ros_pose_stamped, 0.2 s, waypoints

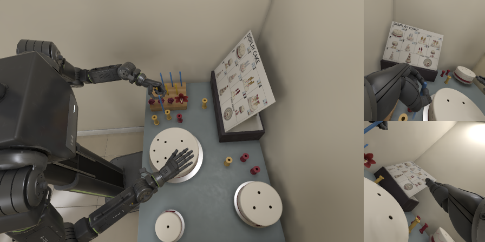R 433 -135 174, 65 24 -72, 65 32 69, 24, tips 47 87 62, 22 121 81, 4 126 89, -15 122 82, -33 103 71. L 407 162 263, 13 -81 -58, -99 -16 0, 0, tips 14 -29 90, 16 -46 92, 6 -37 56, -8 -34 51, -17 -32 46. Base. Camera 446 -340 953, 4 46 -89, 97 -23 -7
right_pose: {position: {x: 0.4330, y: -0.1354, z: 0.1744}, orientation: {x: 0.502, y: 0.781, z: 0.297, w: 0.224}}
right_gripper: {position: 0.0242}
right_thumb: {thumb_x: 0.0466, thumb_y: 0.0869, thumb_z: 0.0625}
right_index: {index_x: 0.0222, index_y: 0.1211, index_z: 0.0810}
right_middle: {middle_x: 0.0036, middle_y: 0.1263, middle_z: 0.0890}
right_ring: {ring_x: -0.0150, ring_y: 0.1218, ring_z: 0.0816}
right_little: {little_x: -0.0334, little_y: 0.1028, little_z: 0.0714}
left_pose: {position: {x: 0.4067, y: 0.1617, z: 0.2625}, orientation: {x: 0.677, y: -0.575, z: 0.348, w: 0.299}}
left_gripper: {position: 0.0003}
left_thumb: {thumb_x: 0.0142, thumb_y: -0.0287, thumb_z: 0.0899}
left_index: {index_x: 0.0156, index_y: -0.0459, index_z: 0.0917}
left_middle: {middle_x: 0.0057, middle_y: -0.0373, middle_z: 0.0564}
left_ring: {ring_x: -0.0078, ring_y: -0.0341, ring_z: 0.0506}
left_little: {little_x: -0.0169, little_y: -0.0321, little_z: 0.0456}
base: {forward: 0.0000, left: 0.0000, turn_left: 0.000}

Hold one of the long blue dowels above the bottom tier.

right_pose: {position: {x: 0.4327, y: -0.1358, z: 0.1742}, orientation: {x: 0.502, y: 0.781, z: 0.297, w: 0.224}}
right_gripper: {position: 0.0254}
right_thumb: {thumb_x: 0.0467, thumb_y: 0.0869, thumb_z: 0.0624}
right_index: {index_x: 0.0221, index_y: 0.1213, index_z: 0.0811}
right_middle: {middle_x: 0.0036, middle_y: 0.1293, middle_z: 0.0860}
right_ring: {ring_x: -0.0148, ring_y: 0.1214, ring_z: 0.0819}
right_little: {little_x: -0.0332, little_y: 0.1026, little_z: 0.0716}
left_pose: {position: {x: 0.4386, y: 0.0500, z: 0.2711}, orientation: {x: 0.578, y: -0.674, z: 0.299, w: 0.350}}
left_gripper: {position: 0.0010}
left_thumb: {thumb_x: 0.0145, thumb_y: -0.0317, thumb_z: 0.0888}
left_index: {index_x: 0.0159, index_y: -0.0439, index_z: 0.0907}
left_middle: {middle_x: 0.0057, middle_y: -0.0374, middle_z: 0.0565}
left_ring: {ring_x: -0.0080, ring_y: -0.0334, ring_z: 0.0506}
left_little: {little_x: -0.0165, little_y: -0.0320, little_z: 0.0455}
base: {forward: -0.0001, left: -0.0003, turn_left: 0.000}
